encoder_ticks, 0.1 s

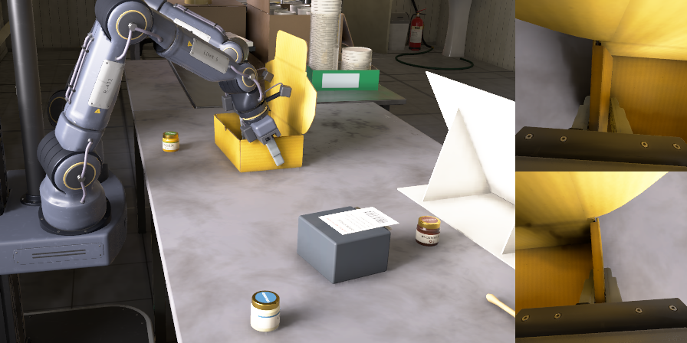R joints -20 23 -7 103 -34 36 30, 534 -143 27, 45 4 -89, 8 -100 0, 9. L joints -36 33 -19 90 -13 58 29, 501 78 22, 14 -1 -99, 6 -100 1, 25. Torso joints 326. Base. Camera 136 -1555 532, 23 91 -35, 97 -23 2
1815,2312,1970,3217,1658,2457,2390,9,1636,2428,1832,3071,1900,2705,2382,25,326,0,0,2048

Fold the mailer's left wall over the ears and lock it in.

1817,2318,1967,3223,1655,2446,2393,0,1607,2429,1804,3090,1848,2665,2415,16,326,0,0,2048
